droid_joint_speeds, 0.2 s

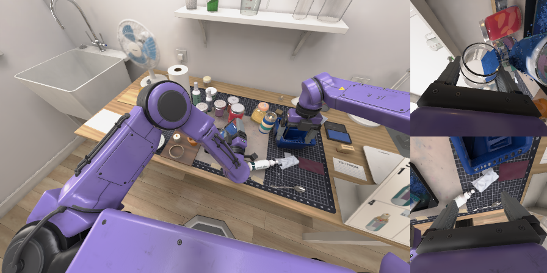R joints 128 40 46 93 86 101 9, 517 -268 161, -13 -12 -98, -5 -99 13, 94. L joints 117 -17 42 103 -4 119 -14, 541 -27 147, 99 13 -1, -7 52 -85, 71. Torso joints 666. Base. Head 12 53. Camera 123 15 610, 59 12 -80, 20 -98 0

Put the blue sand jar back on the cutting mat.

[0.01, 0.00, 0.00, 0.00, 0.00, 0.01, -0.01, 0.00, 0.02, 0.04, -0.01, 0.15, -0.18, 0.21, -0.10, 0.37, -0.004, 0.000, 0.000, 0.00, 0.00, 0.00]
